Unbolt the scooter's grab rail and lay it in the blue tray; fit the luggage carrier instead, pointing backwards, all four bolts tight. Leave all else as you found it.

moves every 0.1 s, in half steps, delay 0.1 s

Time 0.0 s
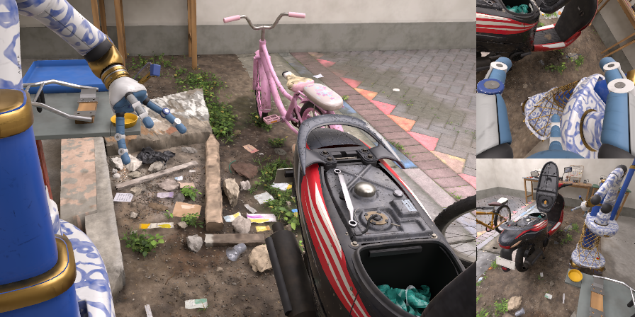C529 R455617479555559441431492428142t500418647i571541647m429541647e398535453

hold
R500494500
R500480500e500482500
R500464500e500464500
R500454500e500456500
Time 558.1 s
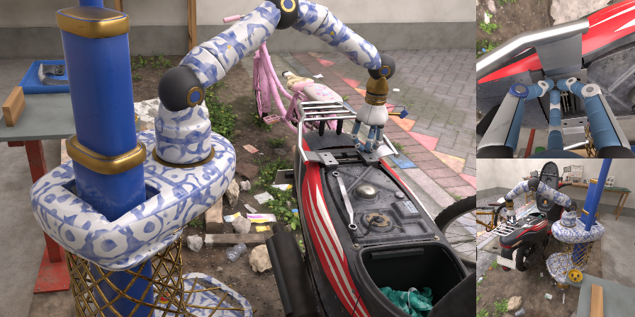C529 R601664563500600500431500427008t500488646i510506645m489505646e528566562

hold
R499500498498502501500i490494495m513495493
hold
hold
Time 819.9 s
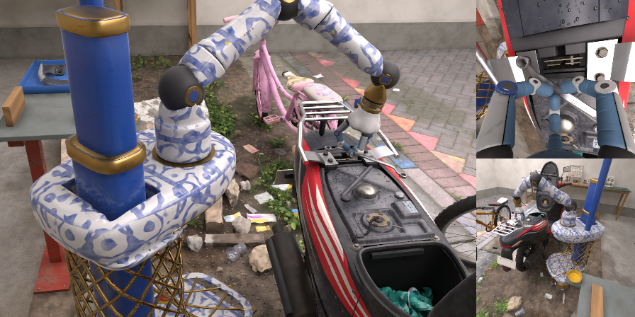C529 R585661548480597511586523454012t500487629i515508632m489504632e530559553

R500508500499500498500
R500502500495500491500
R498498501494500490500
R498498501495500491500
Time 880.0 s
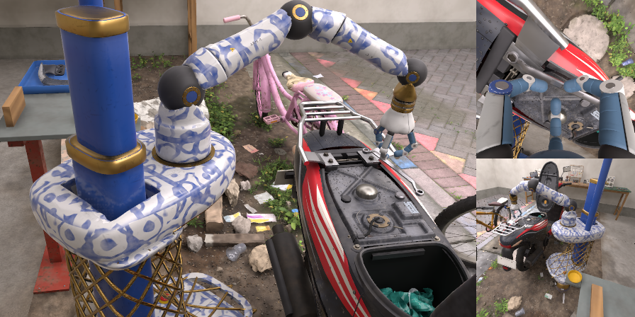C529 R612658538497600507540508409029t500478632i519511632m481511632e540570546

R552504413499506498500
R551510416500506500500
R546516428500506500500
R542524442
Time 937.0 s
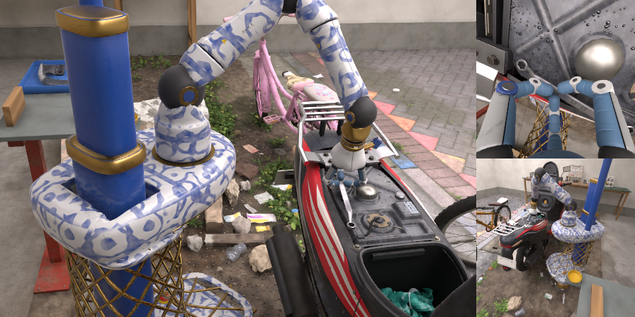C529 R574670520501596528499528404011t500487630i512505632m487505632e531550536

hold
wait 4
R499500498i495500498m505500498
Rt500497502i499502499m501502499
Rt500493502i504505500m496505500
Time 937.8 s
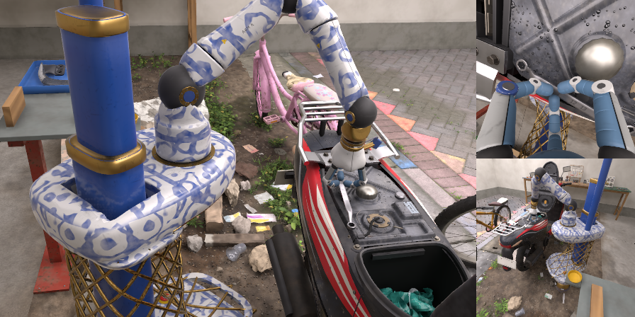C529 R574670520500596527499527404011t500487630i513505632m487505632e530549536

Rt500491502i506506500m494506500
Rt500492502i506505500m494505500
Rt500494502
hold
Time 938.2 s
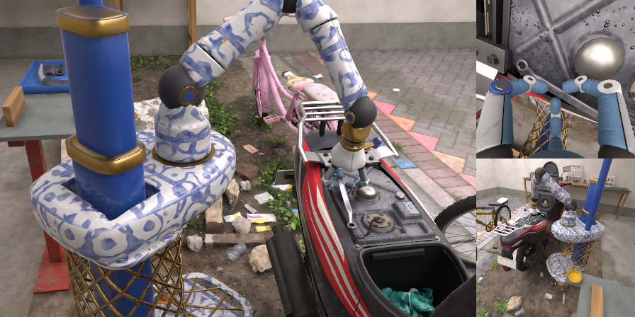C529 R573670520500596527499527404029t500477632i519511632m481511632e531549536

hold
R501498502
R501492502
R500482500
R499468498t500502499
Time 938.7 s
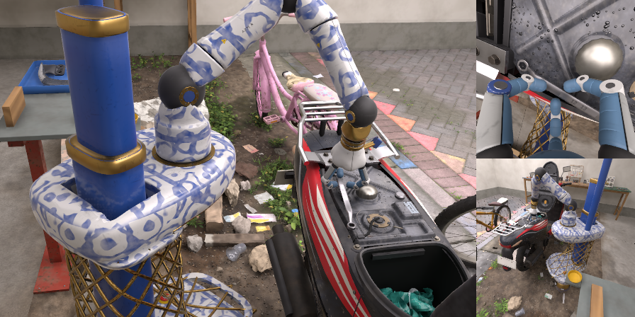C529 R574668520500596527499527404030t500476633i519511632m481511632e529548537

R500460500
R500460500
R500464500t500501500
R498472501
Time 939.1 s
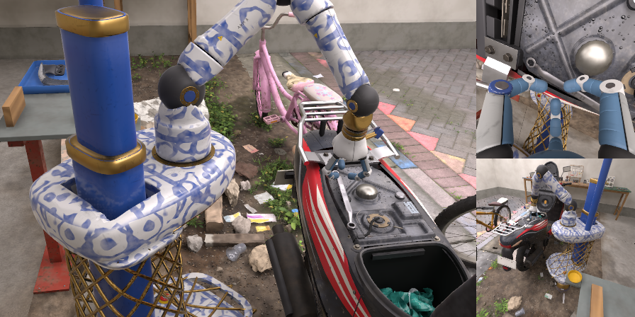C529 R574660520501596527499527404029t500478632i519511632m480511632e525544537

R500482500
hold
hold
hold
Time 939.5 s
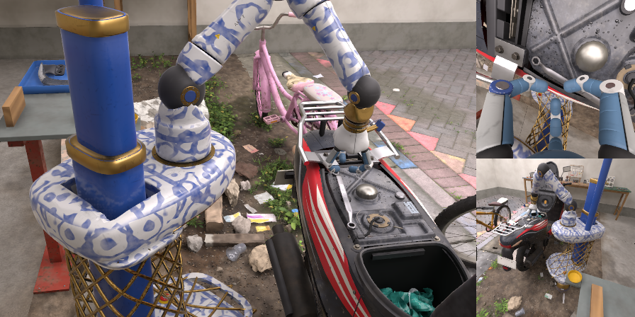C529 R573657520500596527499527404029t500478632i519511632m480511632e524542537

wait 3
R506466500498500491500t500494500i505503500m495503500
R513432502494502484500t500489502i510506503m490506503
R514416504492504478500t500486506i514508509m486508509
R520414504492504475500t500485512i513508512m487508512
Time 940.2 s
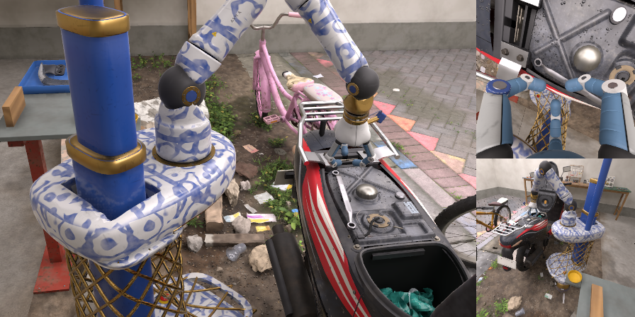C529 R575648520509597525500525403043t500471634i525515634m474515634e514534536

R521414506492504472500i509505510m491505510
R522414507491504468500
R524424506490504467500
R522434504491504468500
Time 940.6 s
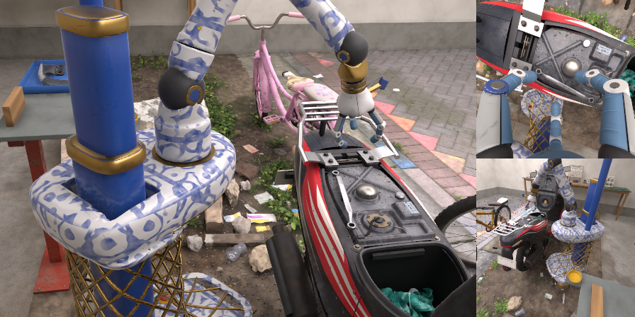C529 R581629521531593518502518402069t500459645i537521646m463521645e496525532

R522446504491504471500t500499500
R520458504491504471500
R518472506492504475500
R514486504493502480500
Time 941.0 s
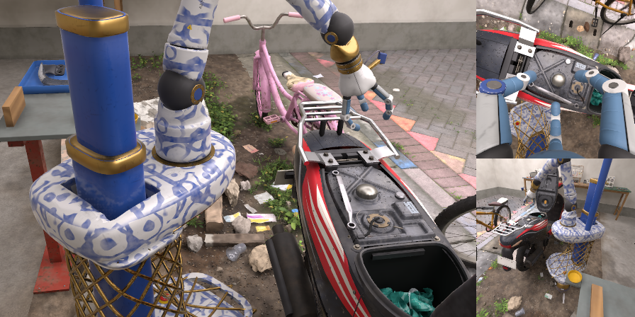C529 R586618522551586511502511401070t500457645i537521646m463521646e486521527

R508494501
R502498499499502496500
R500500500
R500500500500500500500
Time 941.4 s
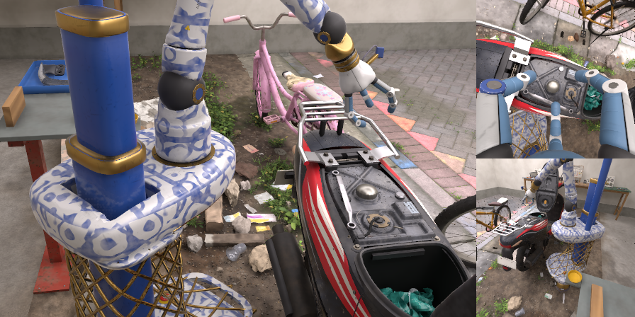C529 R587617522557582508501509400070t500457645i537521646m463521646e485520526

hold
hold
hold
hold
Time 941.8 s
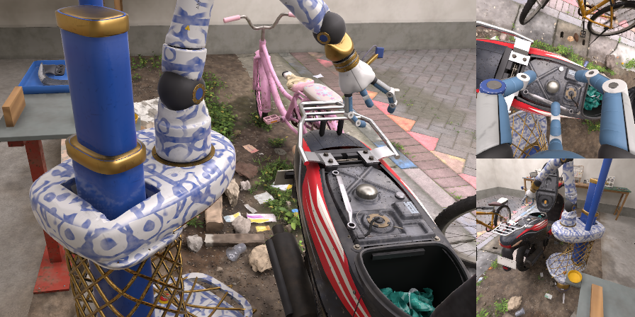C529 R587617522557582508501509400070t500457645i537521646m463521646e485520526

hold
hold
hold
hold
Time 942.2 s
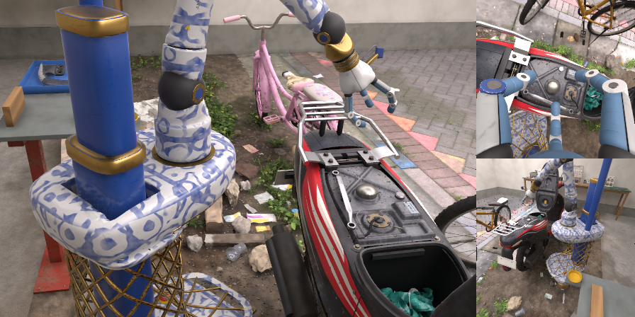C529 R587617522557582508501509400070t500457645i537521646m463521646e485520526

done
